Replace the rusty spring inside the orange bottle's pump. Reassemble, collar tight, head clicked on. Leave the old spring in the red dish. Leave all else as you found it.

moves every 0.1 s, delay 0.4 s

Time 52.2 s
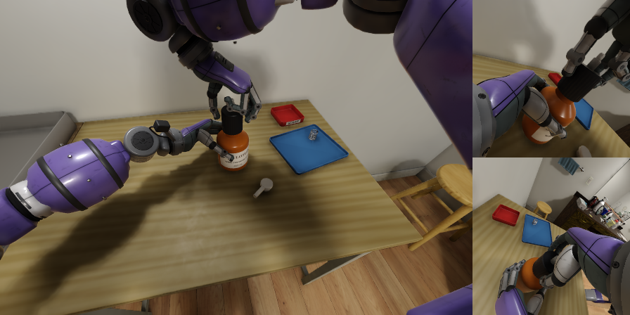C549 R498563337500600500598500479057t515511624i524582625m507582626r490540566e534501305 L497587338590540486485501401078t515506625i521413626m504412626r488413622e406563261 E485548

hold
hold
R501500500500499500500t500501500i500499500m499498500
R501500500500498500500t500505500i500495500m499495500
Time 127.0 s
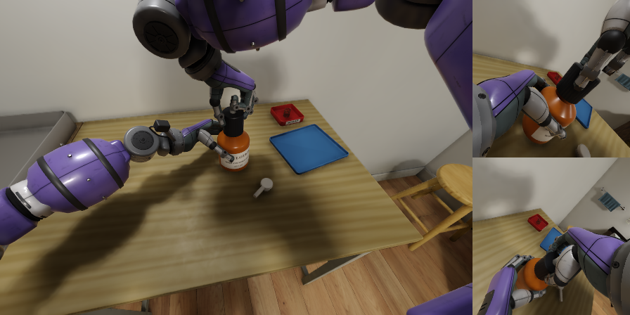C549 R498564337500600500589500545041t506517624i525571625m507575625r490540559e545500306 L498587338590540485483501401079t515507625i521413626m505412626r487413622e406563261 E485548

Rt522541486m497476491
hold
R500500501500502500500t522542485m498477491r500501499
hold
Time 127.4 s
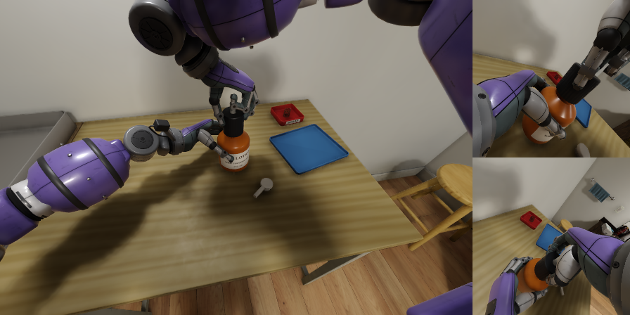C549 R498564337500600500592499539040t505517623i526570625m507575625r490542557e543499305 L498587337590540483481500402078t514506625i521413626m504412626r487413622e406563261 E485548

Rt516531493i497487497m500484495 L499501501
Rt505509499i499496499m500495499 L499503502500497500500t503473503
R500500500500501500500t500499500i500501500m500501500r500499501 L498504502500496501500
R500501500t500499500i500501500m499501500
Rt501498500i500502500m499501500
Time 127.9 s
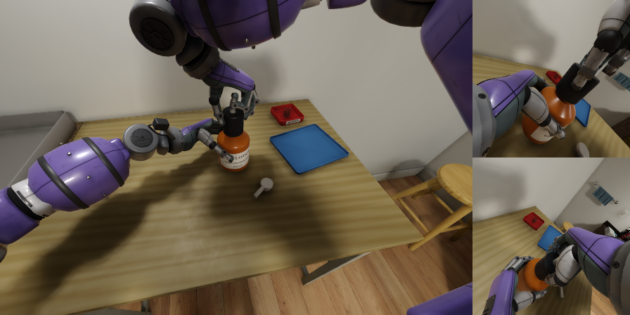C549 R498564337500600500591500541040t506517624i525570625m505575625r490543556e543499305 L498586337590540482481500402078t513506625i521413626m504412626r487413622e407563262 E485548

Rt501498500i500502500m500502500
R500500500500500500500t503494500i499506500m500506500r500499502
R500494500500497500500t506494501i499511500m501508500r500499505 L499503501499499500500
R500486500500492500500t507497501i498508500m501505500r500499505
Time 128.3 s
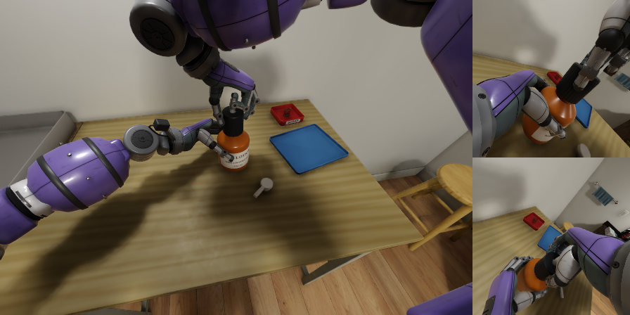C549 R498564338500600501591500541045t505514624i526572625m506576626r490542556e543499305 L497587338590540485483501401078t515506625i521413626m504412626r487413622e406563261 E485548

R500479500500487500500t506500501m501501500r500499506
R500474501500483500500t504502500r500499505
R500472501500481500500
R500473499499481500500
